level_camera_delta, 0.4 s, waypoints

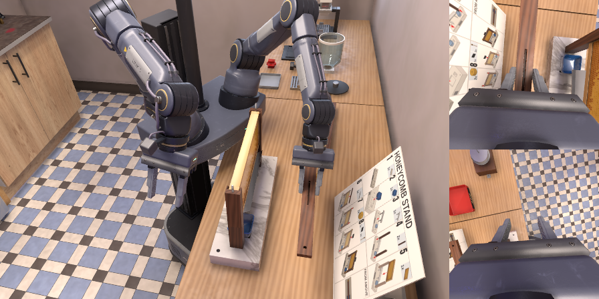R -172 597 526, -22 91 -36, -93 -9 35, 58. L 193 774 684, -11 88 -46, -97 0 23, 35. Base. Camera 981, -4 66 75, 100 6 0

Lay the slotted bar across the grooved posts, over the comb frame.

R500500500 L450353533500500500490 B500500500
